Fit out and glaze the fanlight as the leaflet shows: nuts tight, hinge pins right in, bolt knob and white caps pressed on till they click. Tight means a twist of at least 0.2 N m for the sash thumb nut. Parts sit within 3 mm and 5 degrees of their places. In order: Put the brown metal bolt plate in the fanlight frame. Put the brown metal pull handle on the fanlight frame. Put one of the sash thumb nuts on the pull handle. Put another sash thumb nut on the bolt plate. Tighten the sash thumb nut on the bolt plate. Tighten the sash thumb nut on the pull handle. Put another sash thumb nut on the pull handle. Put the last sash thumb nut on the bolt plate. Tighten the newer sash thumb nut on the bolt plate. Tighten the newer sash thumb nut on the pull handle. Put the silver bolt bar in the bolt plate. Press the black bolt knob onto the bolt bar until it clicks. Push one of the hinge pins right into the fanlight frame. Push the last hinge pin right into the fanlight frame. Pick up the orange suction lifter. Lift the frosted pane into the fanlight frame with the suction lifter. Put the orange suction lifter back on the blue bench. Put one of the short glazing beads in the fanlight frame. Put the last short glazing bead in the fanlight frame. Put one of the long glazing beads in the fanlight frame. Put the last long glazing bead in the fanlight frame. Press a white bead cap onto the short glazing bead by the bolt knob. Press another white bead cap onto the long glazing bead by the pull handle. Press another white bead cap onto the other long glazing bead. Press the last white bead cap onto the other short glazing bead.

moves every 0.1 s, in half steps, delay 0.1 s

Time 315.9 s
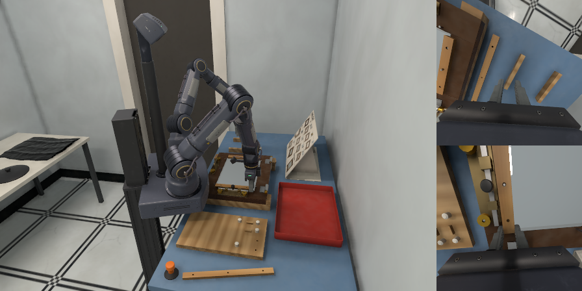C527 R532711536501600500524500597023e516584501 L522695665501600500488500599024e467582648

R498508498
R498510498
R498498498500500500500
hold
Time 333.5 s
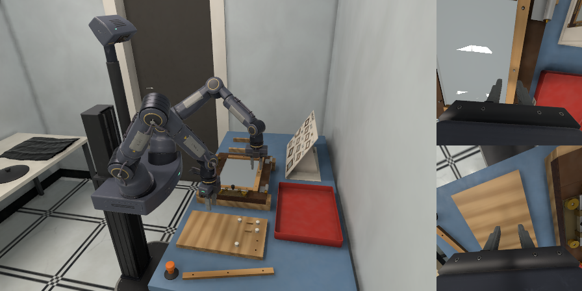C527 R484703489501600500542500591038e445580467 L541699572501600500599499484031e490599617

R498532388500476500500 L467486594500468500500
R497532390500476500500 L466490598500470500500
R495532392500476500500 L466494600500470500500
R495532390498476500500e480540434 L466494600500470502500
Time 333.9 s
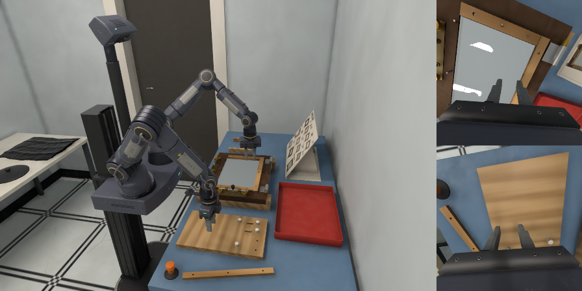C527 R484710466500600501525499597038e441587453 L534696592501600500600499507031e480592627

R498532388498474500500e480542436 L466494600500470502500
R497532392500476500500e481544442 L466494598500472500500
R497532390500476500500e478546446 L466494600500470500500
R497532396498476500500e480548450 L466494600500470500500
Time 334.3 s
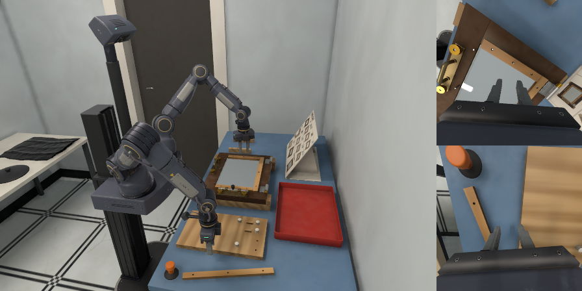C527 R484718443500600501508499600038e437596440 L527695613501600500596499529031e470587636

R497524416498480500500 L466494598500470500500
R497516441498488500500 L469494594500472500500
R499508467500494498500 L474496575502478500500
L482496552502486500500
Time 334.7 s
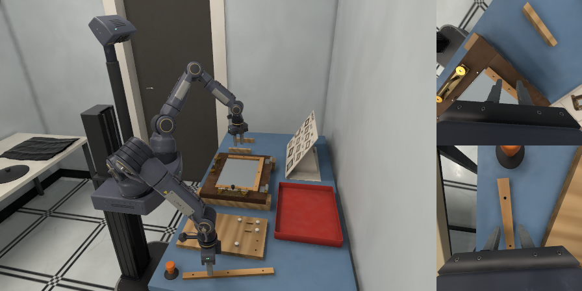C527 R483722429500600501497499600038e434602434 L521694632501600500588499547031e462584641

L490498525500492500500
L496498510
hold
hold
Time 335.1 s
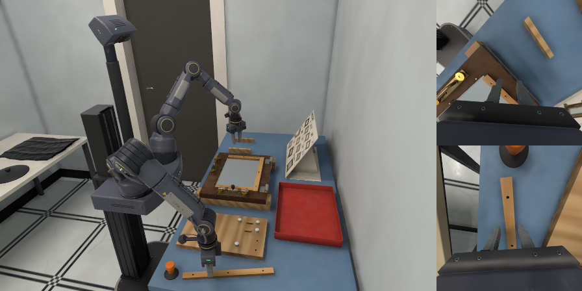C527 R484722429501600501497499600038e433602434 L520694635501600500586499550031e461584641

hold
hold
hold
R500498502
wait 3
R497514504
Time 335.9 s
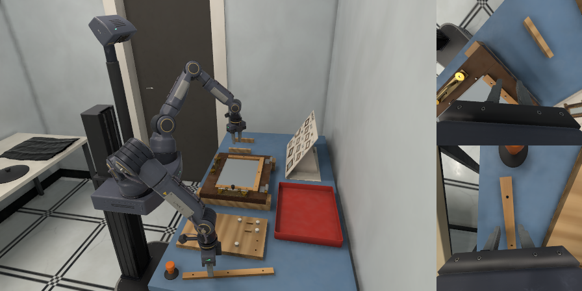C527 R484722429501600500497500600038e434602434 L520694635501600500586499550031e461584641

R499530506
R499538504
R500532500498500500500
R498520500
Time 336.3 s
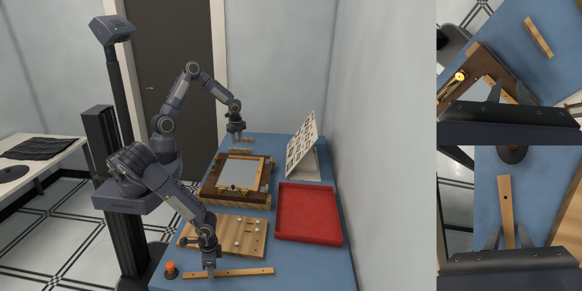C527 R484728430500600500497500600038e437607433 L520694635501600500586499550031e461584641

hold
hold
R498498502500500500473
hold
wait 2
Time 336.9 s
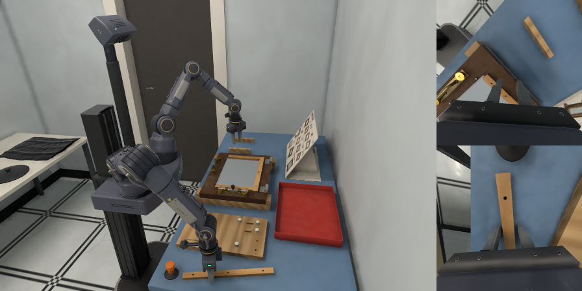C527 R484729430500600500497500600038e438607433 L520694635501600500586499550031e461583641

hold
hold
hold
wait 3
R498476500
